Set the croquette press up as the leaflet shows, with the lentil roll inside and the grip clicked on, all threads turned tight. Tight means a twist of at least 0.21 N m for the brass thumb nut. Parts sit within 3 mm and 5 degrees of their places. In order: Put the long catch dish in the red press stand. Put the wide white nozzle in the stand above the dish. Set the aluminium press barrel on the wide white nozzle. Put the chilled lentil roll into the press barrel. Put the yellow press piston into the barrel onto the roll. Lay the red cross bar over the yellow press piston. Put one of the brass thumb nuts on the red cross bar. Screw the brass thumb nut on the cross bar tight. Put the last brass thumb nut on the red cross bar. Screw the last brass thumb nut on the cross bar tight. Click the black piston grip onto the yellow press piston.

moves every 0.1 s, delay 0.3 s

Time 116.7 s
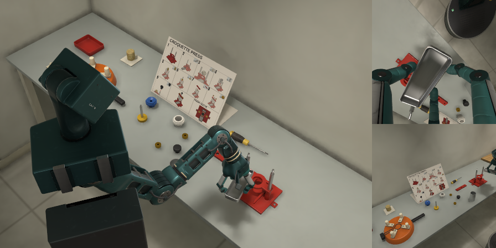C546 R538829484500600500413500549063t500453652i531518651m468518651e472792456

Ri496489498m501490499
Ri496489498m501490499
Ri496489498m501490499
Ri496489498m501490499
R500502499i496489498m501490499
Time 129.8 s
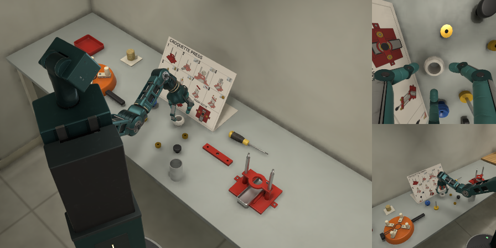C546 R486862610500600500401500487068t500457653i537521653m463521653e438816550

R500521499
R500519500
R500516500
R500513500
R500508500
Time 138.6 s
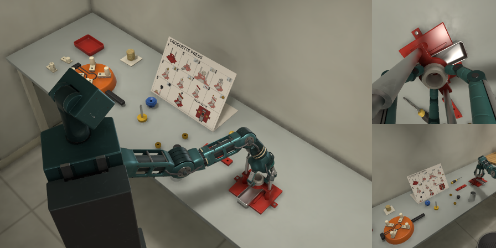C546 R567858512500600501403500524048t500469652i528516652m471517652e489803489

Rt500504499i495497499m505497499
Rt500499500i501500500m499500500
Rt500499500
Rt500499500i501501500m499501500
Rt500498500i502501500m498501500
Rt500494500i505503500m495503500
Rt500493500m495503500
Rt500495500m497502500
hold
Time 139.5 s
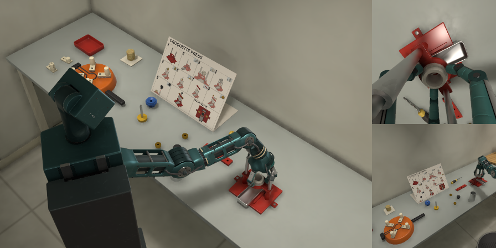C546 R567858512500600501403500524054t500466653i531518653m469518653e489802489

R500498500
R500489500499500500500
R500477500t500499500i501501500m499501500
R500462500
R499452500
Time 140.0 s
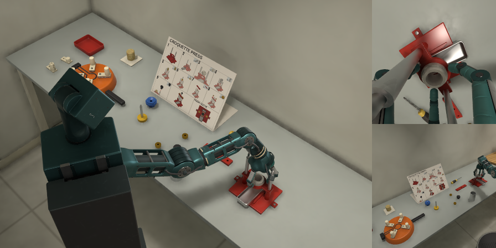C546 R567858512500600501403500524065t500459653i535520653m465520653e489802489

R499446500
R497446500500499501500
R486453500500496501500
R473463500500492501500
R459478502500489500500
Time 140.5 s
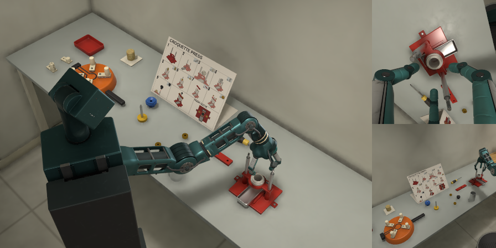C546 R567835512501600500403501523067t500458653i536521653m464521653e491798491

R449492504500488500500
R444504506499488501500
R444510508499488502500
R446515510499489502500
R448519512500489501500
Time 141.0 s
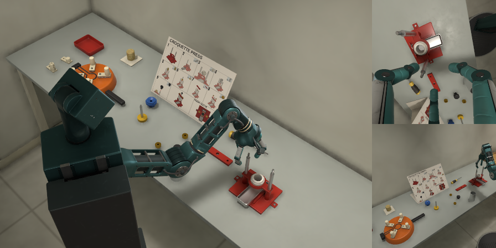C546 R548821513501600501400501507067t500458653i536521653m464521653e487805492

R449522513500489501500
R450524515500489501500
R451525516499489501500
R452526517499489501500
R453526517500490501500
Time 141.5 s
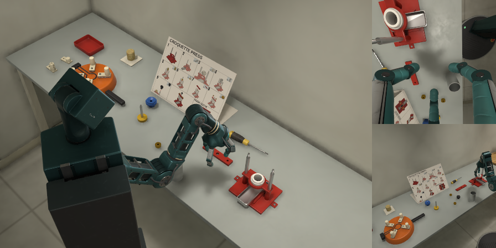C546 R523829518501600501401501489067t500458653i536521653m464521653e470822493

R454525517500491501500
R456524516500492501500
R461522514500493501500
R471517510500494501500
R482511507
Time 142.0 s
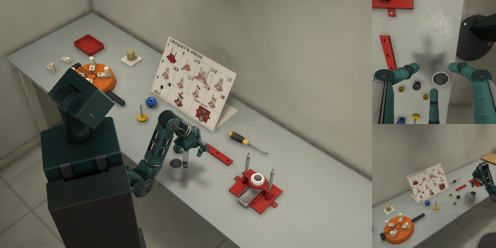C546 R495843528501600500405500469067t500458653i536521653m464521653e451834491

R491505503501499500500
hold
R500500500
hold
R501502500
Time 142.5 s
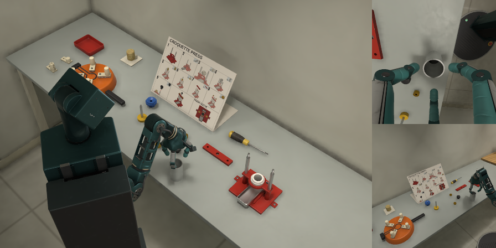C546 R484850532500600500407500462067t500458653i536521653m464521653e441839488

R500508500
R500515500
R500518500
R500518500
R500518500
R500517500
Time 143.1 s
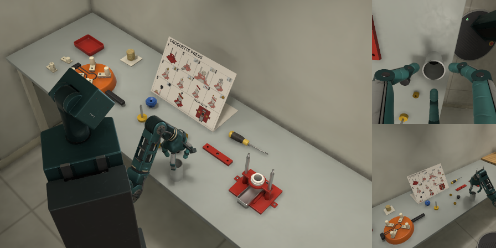C546 R484853533500600500407500462067t500458653i536521653m464521653e440840486

R500515500
R500511500
R499507500
hold
hold
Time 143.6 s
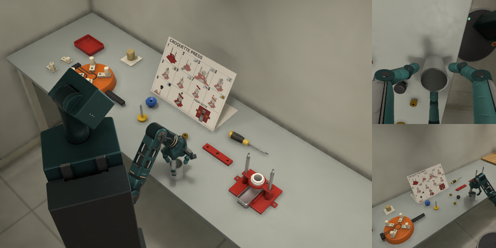C546 R484862533500600500407500462067t500458653i536521653m464521653e436842482

Rt500503500i497498500m503498500
Rt500505500i495497500m505497500
Rt500506500
Rt500506500i495497500m505497500
Rt500506500i495497500m505497500
Rt500503500i495497500m505497500
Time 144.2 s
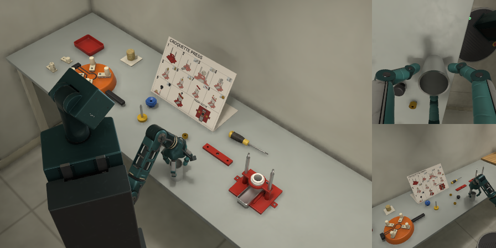C546 R484864533500600500407500462062t500461653i534520653m466520653e436842481

Rt500504499i495497499m504498499
Rt500511496i487492495m513493495
Rt500517494i479488491m521488491
Rt500519493i477487489m523487490
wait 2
R505490498500501500500
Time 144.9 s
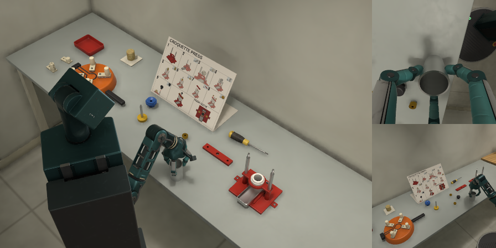C546 R484864533500600500407500462050t500467652i529517653m471517652e436842481

R511481497500503500500
R524475493500505500500
R535474488500507500500
R542474484500508500500
R545474483499508500500
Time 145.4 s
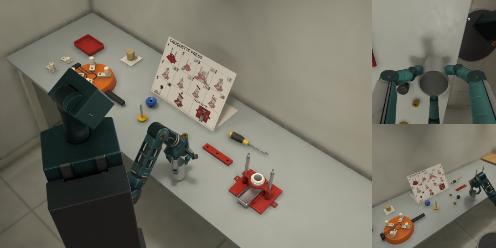C546 R487859532500600500406500465049t500467652i528516652m471517652e438841483

R545475481499507500500
R545476481500507500500
R544476480500508500500
R544476479500508500500
R545476480500508499500
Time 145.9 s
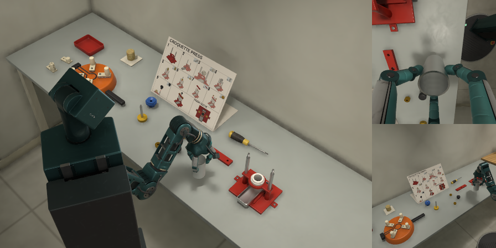C546 R510846523500600500402500478049t500467652i528516652m471517652e454834488

R545476481500508499500
R546476482500509499500
R546477483500510499500
R548479487500511499500
R549481493500512499500
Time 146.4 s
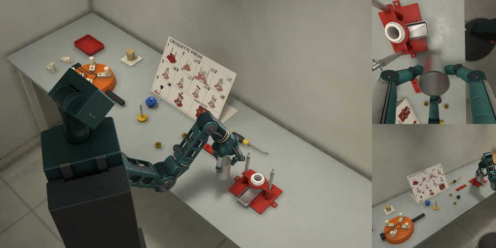C546 R532834513499600500400499491049t500467652i528516652m471517652e473822488

R548487503500512499500
R546495511500513499500
R533511513500511499500
R518526511500508499500
R506530507
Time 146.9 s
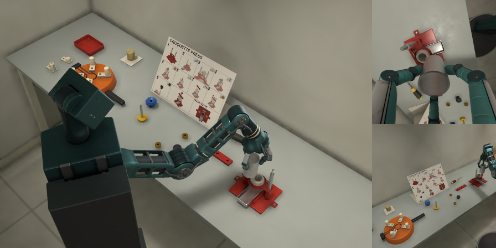C546 R560824508499600500401499514049t500467652i528516652m471517652e489803488

R501523504
R499513501
hold
hold
hold
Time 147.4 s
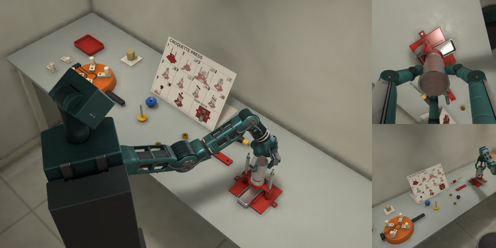C546 R567835512499600500403499523049t500467652i528516652m471517652e492796491

R500504500501500499500
R500507500501500498500
R500509500
R500508501
R499509500
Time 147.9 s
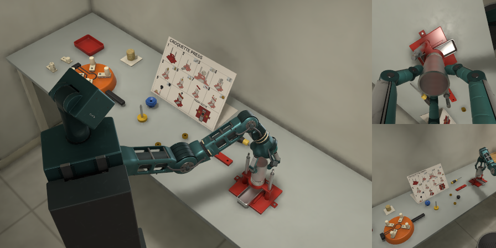C546 R567837512500600501403500523049t500467652i528516652m471517652e492797490

R499508500
hold
hold
hold
R500500500t500509497i489494496m512493496
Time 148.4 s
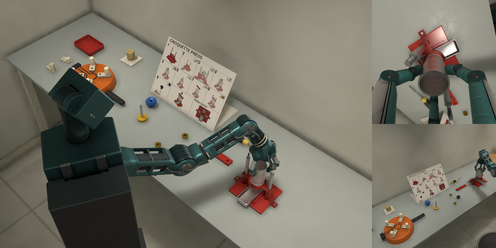C546 R567842512501600501403501523049t500467652i528516652m471517652e490800490

Rt500501500i499500500m501500500
Rt500499500i501500500m499500500
Rt500499500i501501500m499501500
Rt500498500i501501500m499501500
Rt500498500i502501500m498501500
Rt500494500i505503500m495503500
Rt500495500m496502500
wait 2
R500495500500500501500
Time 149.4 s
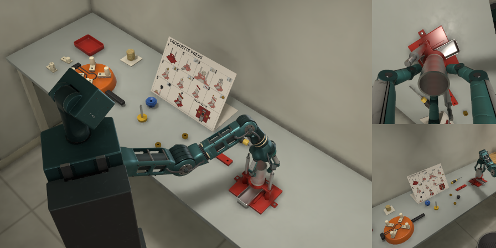C546 R567842512501600501403501523059t500462653i532519653m467519653e490800490

R500488500499500501500
R500477500499500501500t500501500i499499500m502499500
R499467500t500506498i493496498m508496498
R495461500500499500500t500503500i498499500m502499500
R487461500500497500500t500504499i496497499m505497499
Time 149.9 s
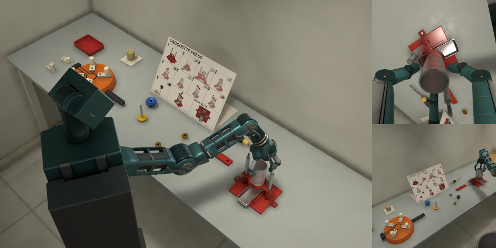C546 R567840512501600501403500523065t500459653i535520653m465520653e491799490

R479467501500495500500t500510498i488493497m512493497
R473478501500493501500t500500501i500500501m499500500
R474488502500493501500t500497501
R482494502499494501500
R491497502499496501500
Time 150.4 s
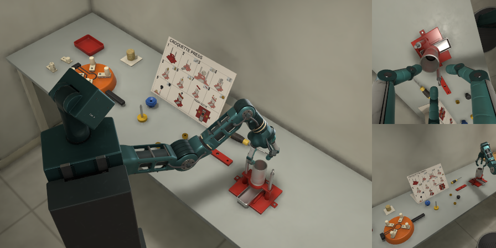C546 R562821512501600500402501519049t500466651i528516651m473516651e492796492

R496499501
R499500500
hold
hold
B501500501
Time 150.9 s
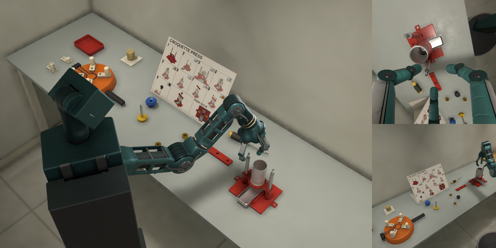C546 R554817513500600500401500511056t500463652i531518653m469518652e489800493

B506500502
B513500505
B520500508
B526500512
B532501515
B538501517
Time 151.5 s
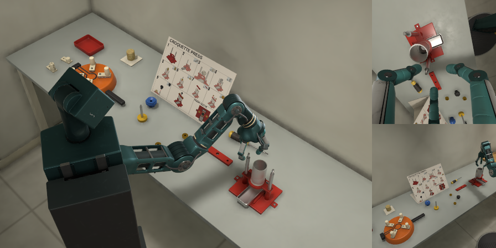C546 R554817515500600500401500511056t500463652i532518653m469518652e489800495

B544501517
B550501518
B554501521
R499500502 B559501522
B563502523
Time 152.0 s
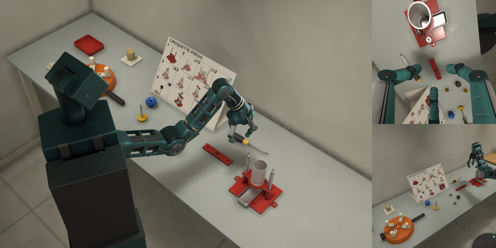C546 R544817539500600500400500506056t500463652i532518653m469518652e481800515

B567502524
B569502524
R499500501 B571502525
B573502526
B574502526
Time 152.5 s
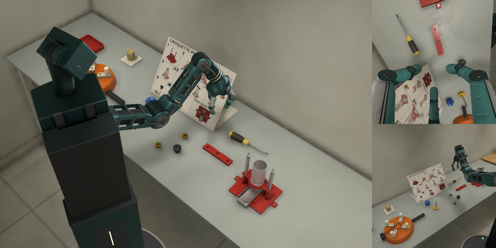C546 R526817579500600500400500497056t500463652i532518653m469518652e464800550

B575502526
B574502527
B574502526
B572502525
B570502525
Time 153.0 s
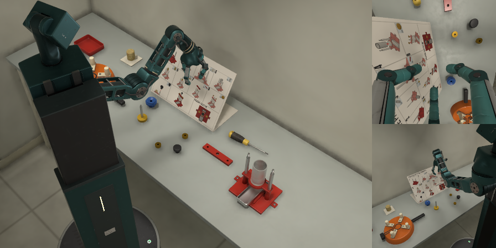C546 R499817625500600500401500488056t500463652i532518653m469518652e441800590

B568502524
B565502522
B561502520
B556501519
B551501517
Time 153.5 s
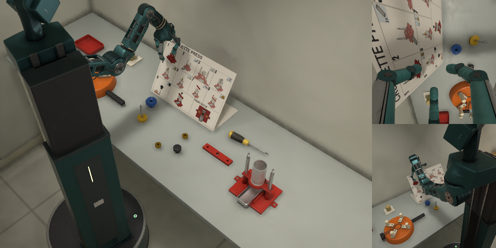C546 R469817667500600500402500478056t500463652i532518653m469518652e414800627

B546501517
R501499498 B541501515
B535501512
B529501509
B522501507
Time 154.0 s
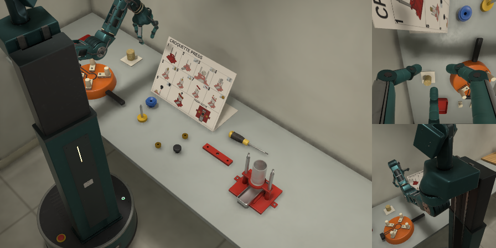C546 R443817697500600500404500471056t500463652i532518653m469518652e391800653

B516501504
B509500503
hold
hold
R498508501500498500500 B500500500
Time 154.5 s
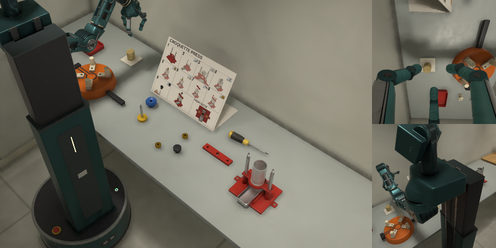C546 R430817711500600499405500468056t500463652i532518653m469518652e380800665

R494517505500496500500
R490529510500494500500
R489537513501492500500
R490542515500491500500
R492542518500490500500
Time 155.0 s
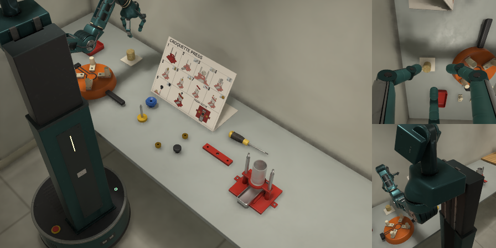C546 R428821712500600500406500465056t500463652i532518653m469518652e378802665

R492542521501490500500
R491541523501490500500
R491535524501491499500
R492528524501492499500
R493519519501494500500
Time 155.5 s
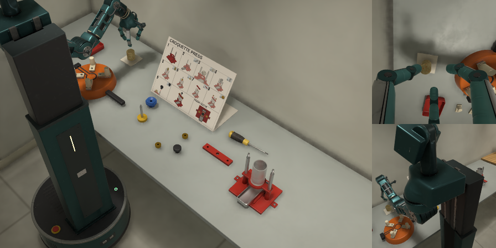C546 R423842721500600500413499450057t500463652i532518653m469518652e372809664

R496510513500496500500
R498504506
hold
R500500500
hold
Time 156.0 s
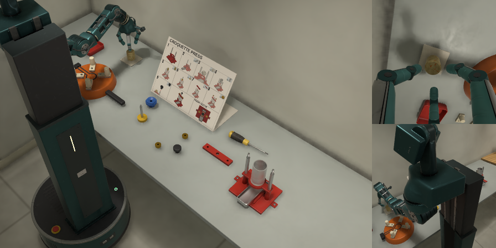C546 R420855732500600500420499440057t500463652i532518653m469518652e370807667

hold
R500508500
R500517499
R500521499
R500519500
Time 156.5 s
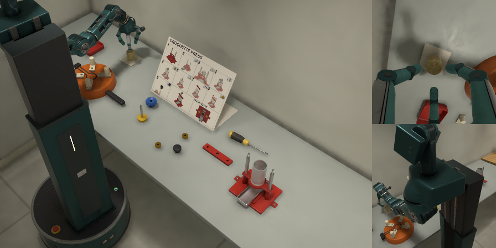C546 R419856733500600500421500439057t500463652i532518653m469518652e370807667

R500517500
R500513500
R500507500
hold
hold
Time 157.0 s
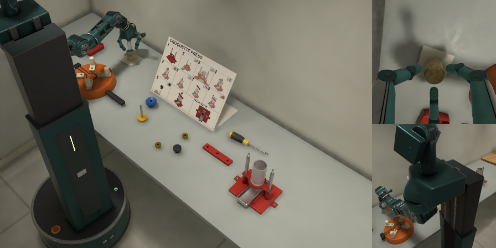C546 R419865732500600499421500439057t500463652i532518653m469518652e369808667

Rt500502500i497498499m502499500
Rt500505500i495497499m504498500
Ri495497500
Rt500505500i496498500m504498500
Rt500505500i496498500m504498500
Rt500504500i496498500
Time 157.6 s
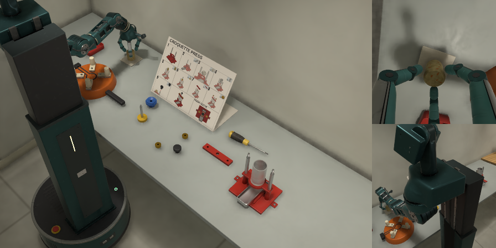C546 R419867732500600500421500439050t500467652i528516652m471517652e369808667

Rt500504500i500500501m501500500
Rt500501499i498499499m502499499
Rt500504498i494496497m506497498
hold
Rt500504499
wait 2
